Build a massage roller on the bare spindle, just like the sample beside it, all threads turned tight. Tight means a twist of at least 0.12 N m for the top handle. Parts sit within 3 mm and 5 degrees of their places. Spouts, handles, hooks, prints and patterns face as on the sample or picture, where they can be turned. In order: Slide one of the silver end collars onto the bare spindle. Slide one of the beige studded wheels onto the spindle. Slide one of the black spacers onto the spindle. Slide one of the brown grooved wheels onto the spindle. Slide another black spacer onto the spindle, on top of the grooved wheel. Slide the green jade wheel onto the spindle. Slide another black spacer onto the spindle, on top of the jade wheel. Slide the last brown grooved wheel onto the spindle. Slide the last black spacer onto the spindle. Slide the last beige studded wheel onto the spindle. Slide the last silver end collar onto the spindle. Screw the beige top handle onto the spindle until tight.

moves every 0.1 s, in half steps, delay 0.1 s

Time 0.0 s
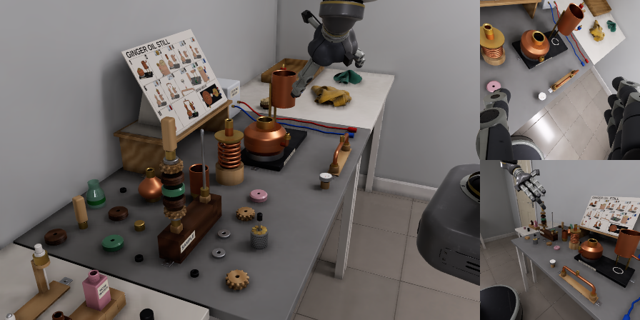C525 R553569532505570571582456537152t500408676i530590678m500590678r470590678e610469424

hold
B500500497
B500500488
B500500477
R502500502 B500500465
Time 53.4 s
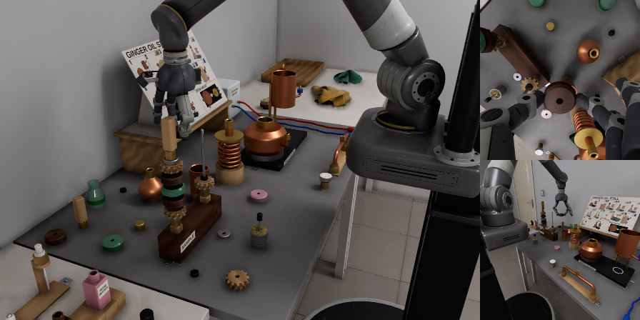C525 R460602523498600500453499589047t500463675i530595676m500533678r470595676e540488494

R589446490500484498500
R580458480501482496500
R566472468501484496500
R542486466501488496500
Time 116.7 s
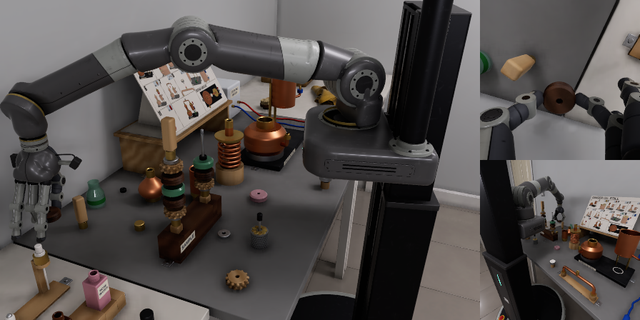C525 R378644484498600500490500401047t500463676i530598676m500533678r470598675e473540492

R571442523500534498500e547394495
R581446527498534498500e553400496
R584450530499534496500
R584452531501534496500
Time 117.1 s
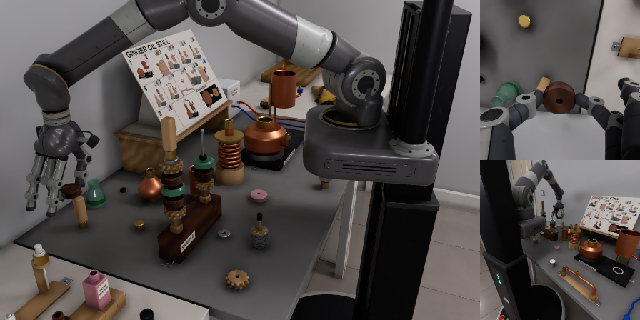C525 R394628490498600500461499408047t500463676i530598676m500533678r470598675e484515491

R584454531501532496500
R586454532501532496500
R586456534501532496500
R583456537500532498500
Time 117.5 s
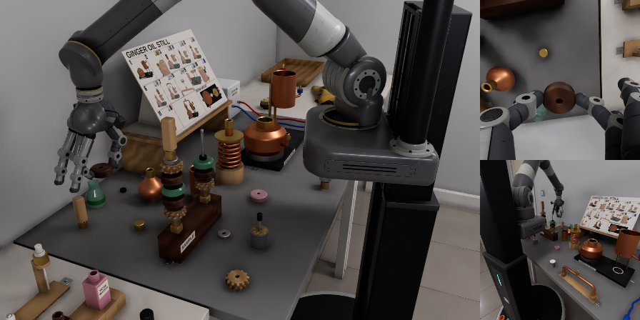C525 R413617497499600500439499421047t500463676i530598676m500533678r470598675e499497491

R581456539500532498500
R583454539501532496500
R581454539501532496500
R581454539500532498500
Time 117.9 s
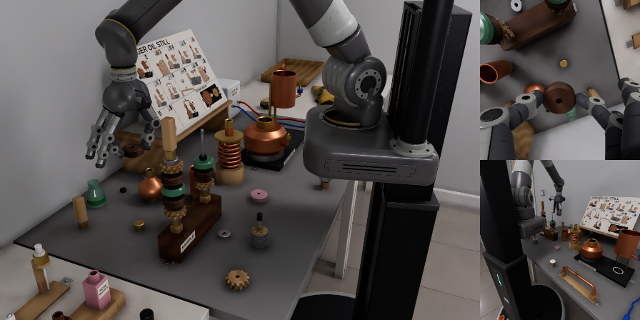C525 R432607506499600499421499439047t500463676i530598676m500533678r470598675e514484495

R583456539502534498500
R583458537502534498500
R584460531502532498500
R587462528501532496500
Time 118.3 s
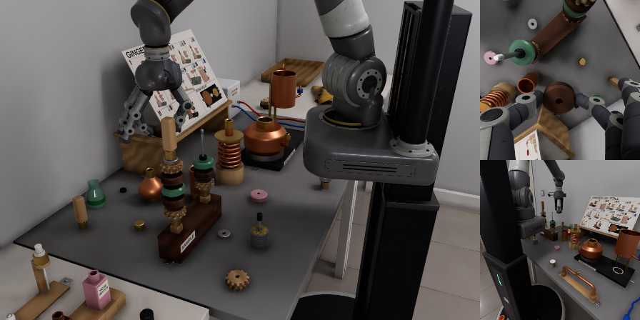C525 R448599513499600500409499459047t500463676i530598676m500533678r470598675e533474500

R581470523501528496500
R569478515500522498500
R547486507502516498500
R530490505502510498500
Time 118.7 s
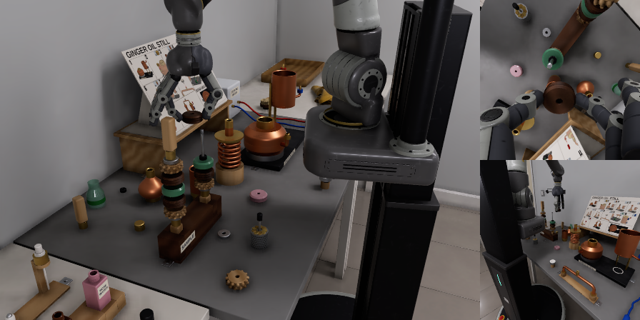C525 R469591519499600499402499482047t500463676i530598676m500533678r470598675e552469507

R514496502501506496500
hold
hold
hold
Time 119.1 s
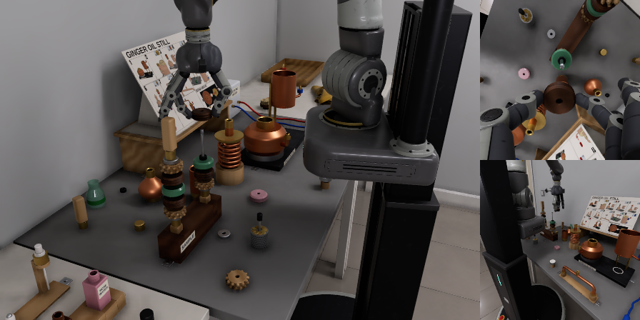C525 R473590520500600500401500488047t500463676i530598676m500533678r470598675e556469509

R502498486
R503498470
R503498458
R503500454
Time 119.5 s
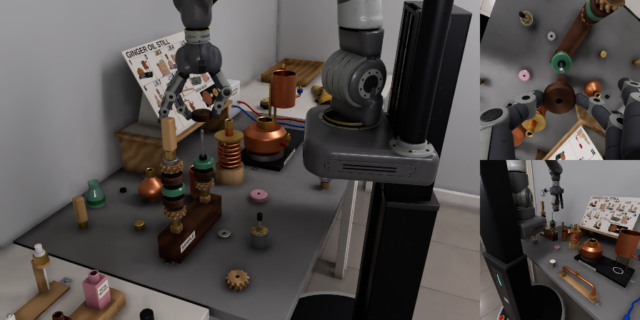C525 R473590517500600500401500488047t500463676i530598676m500533678r470598675e557469509

R502508464
R502514474500498500500
R500516486
R501514496
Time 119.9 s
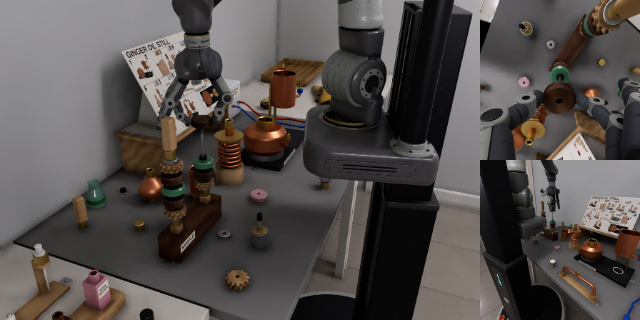C525 R474592508500600501401500487047t500463676i530598676m500533678r470598675e557469508

R500512502
R500516502
R500528500
R500540500500500502500
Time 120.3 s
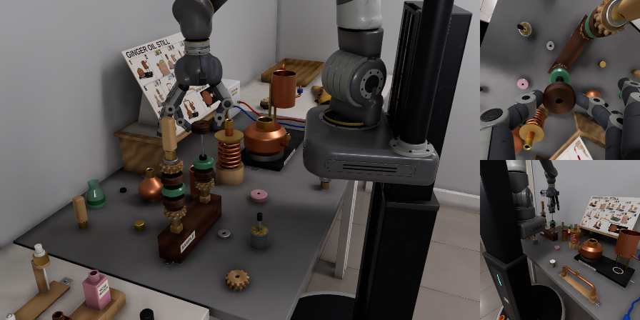C525 R474595508500600500401500487047t500463676i530598676m500533678r470598675e554469507

R500552500
R500556500
R500544500
R500528500
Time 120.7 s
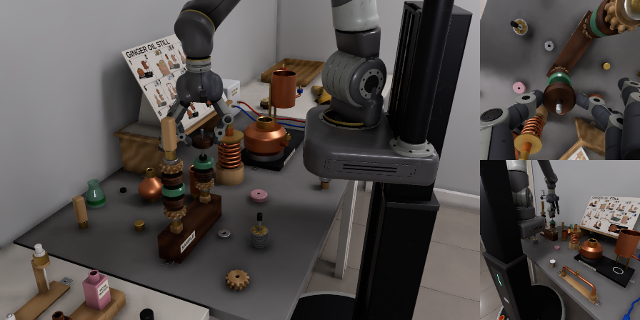C525 R474604508500600500401500487047t500463676i530598676m500533678r470598675e547470503

R502518500
R502512500
R500506500
hold
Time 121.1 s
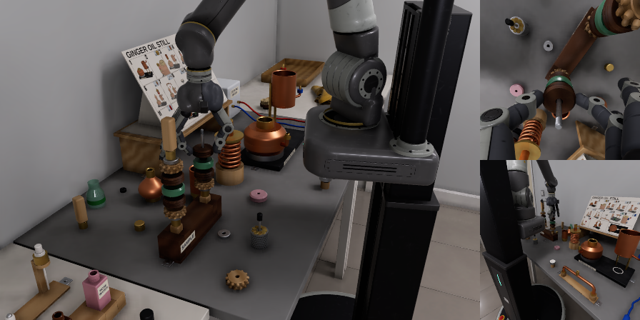C525 R474611508500600500401500487047t500463676i530598676m500533678r470598675e543471502

hold
Rt500512497i500500499m500482496r500499500
Rt500502502i500504497m500492501r500503498
Rt500482507i500514492m500516506r500513492
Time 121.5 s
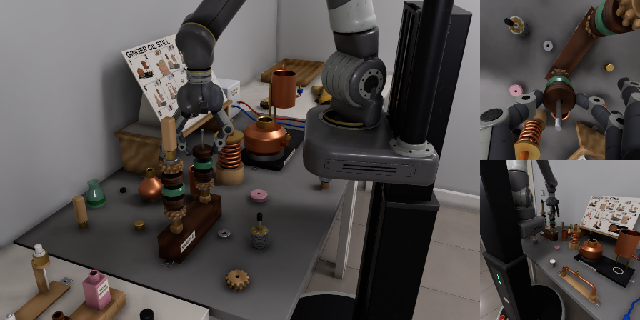C525 R474611508499600500401499487048t500463676i530597675m500533678r470597676e543471502

Rt500458504i500516490m500542503r500520487
Rt500450498i500516489m500552498r500519487
Rt500462494i500515488m500536495r500513490
Rt500481495i500511492m500520495r500508494
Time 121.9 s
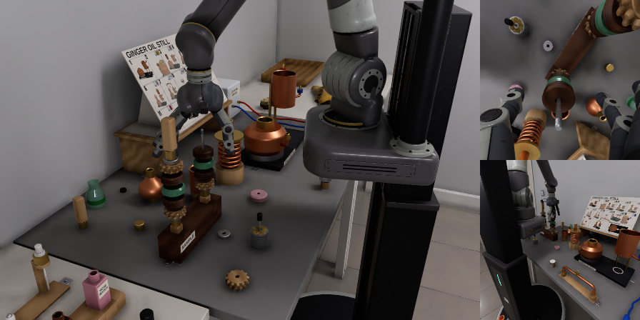C525 R474611508499600500401499487133t500421681i530616664m500578682r470617662e543471502

Rt500492497r500505496
Rt500495498i500502498r500504497
R500500502t500501499m500497500r500502499
R493504507500496500500t500510499m500488500
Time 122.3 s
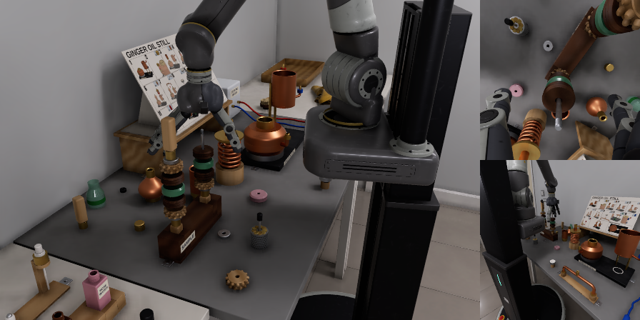C525 R474611508499600500401499487152t500409677i530624657m500590678r470624657e543471502

R484508514500488500500e480506489
R470512522500480500500t500510499m500490499
R459516530500474502500t500508499m500490499
R450522535498468502500t500507500m500489500
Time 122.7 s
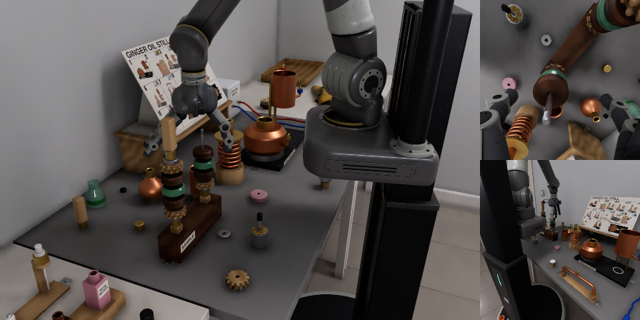C525 R469613511499600500403499475131t500421676i530624657m500575678r470624658e538473500

R444524534498464502500t500507500m500488500
R442526531499464504500t500507500m500488500
R442526531499464504500t500507500m500488500
R442526533497464504500t500508500m500488500
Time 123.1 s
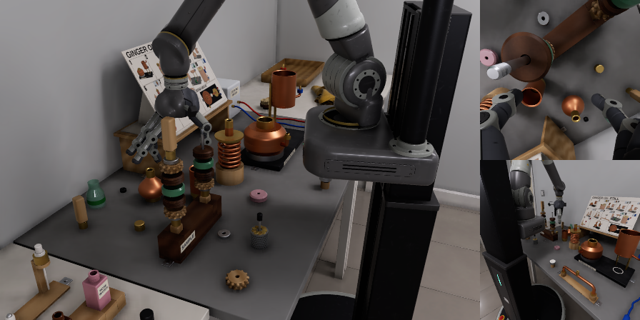C525 R458618518499600499412498453110t500428676i530624657m500562678r470623658e525478501

R440528533497464504500t500508500m500488500
R442528533500462502500t500509499m500488494
R444526534500462502500t500510500m500488489
R444528534497464504500t500510500m500487484
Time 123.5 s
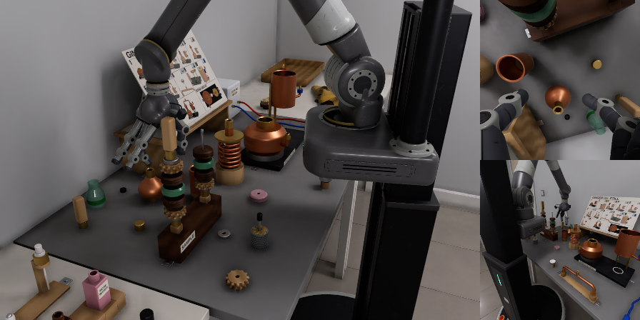C525 R443625526499600497432497427082t500438676i530624657m500544675r470623658e512485505

R444530534497464504500t500510500m500489488
R444532532499464504500t500509498m500490493
R445534530499464504500t500511492m500491498e455544527
R449538528498464502500t500512487m500494499
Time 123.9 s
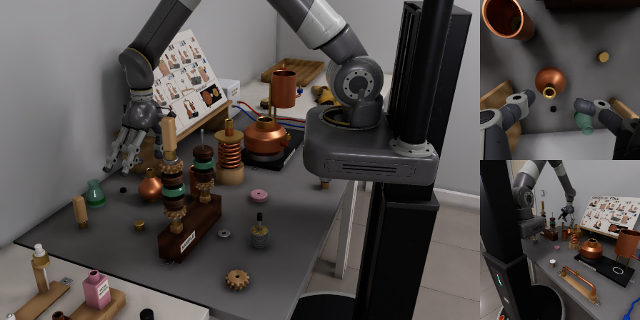C525 R430632533498600495456495411056t500450675i530624657m500529660r470623658e501494513

R449540526498464502500t500512484m500496500
R451542529499464504500t500511489
R453546527499464504500t500509494
R455548527498464502500t500507499
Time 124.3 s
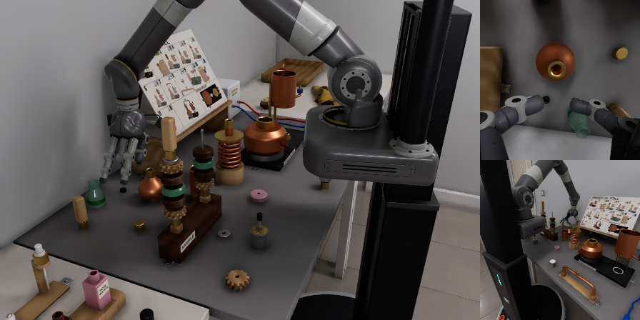C525 R420640538499600494479494402037t500465659i530624657m500525660r470623658e491505520

R455548527498464502500t500505500
R461546528499468504500t500504501
R470538526499474504500t500503500
R477526519500480502500t500502500
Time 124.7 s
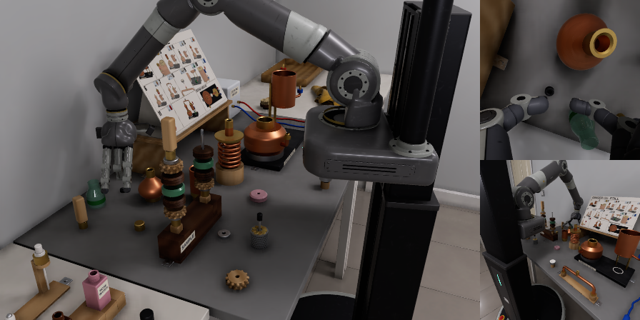C525 R410651544501600492507492401029t500472658i530624657m500524660r470623658e483519528

R486518512500488502500
R493508505500494502500
hold
hold
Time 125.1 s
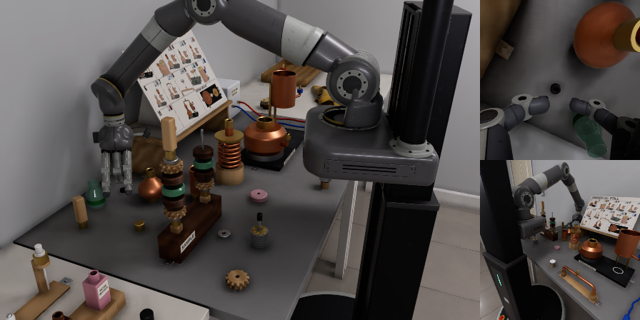C525 R407655547501600492518492402028t500473658i530624657m500524660r470623658e481525531

hold
R502514502500502498500
R503526505500504498500
R502534502500504500500
